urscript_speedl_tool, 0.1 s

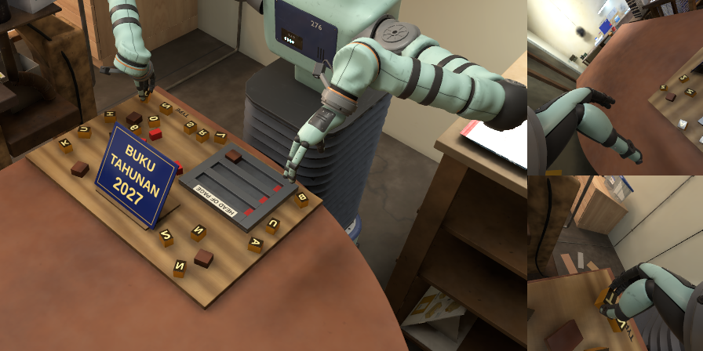R -246 960 1247, 0 100 0, 19 0 98, 25, tips 13 19 105, 18 57 106, 4 58 105. L 138 700 737, 0 100 0, 64 0 76, 81, tips 13 10 103, 18 -89 104, 3 -90 105. Base. Camera 1771, 6 71 70, 100 -9 0

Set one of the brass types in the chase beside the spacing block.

speedl(in_tool([-0.146, -0.110, -0.011, 0.07, 0.06, 0.31]), a=5) # right
rq_move(221) # right
set_thumb([0.000, 0.000, 0.000]) # right
set_index([0.000, 0.000, 0.000]) # right
set_middle([-0.001, -0.011, 0.005]) # right
speedl(in_tool([0.000, 0.000, 0.000, 0.00, 0.00, 0.00]), a=5) # left
rq_move(0) # left
set_thumb([0.000, 0.000, 0.000]) # left
set_index([0.000, 0.000, 0.000]) # left
set_middle([0.000, 0.000, 0.000]) # left
set_base([0.000, 0.000, 0.00])
